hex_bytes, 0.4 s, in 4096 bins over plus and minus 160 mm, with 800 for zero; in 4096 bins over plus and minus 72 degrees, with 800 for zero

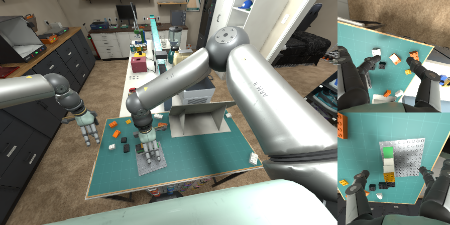R -99 566 269, 1 100 1, 32 1 -95, 118, tips 0 -69 146, 23 102 129, 0 67 147, -23 99 133. L -418 555 352, 0 100 0, -31 0 95, 60, tips 0 39 145, 23 -101 131, 0 -38 146, -23 -101 130. Base. Camera 695, 0 76 65, 100 0 0

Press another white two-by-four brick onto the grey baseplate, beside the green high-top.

CB3A0983080080080046F80085E7FE80080080080074C7FC8008008007FB7FE7FE80080080085E800800800800800800800800800800800800800800800
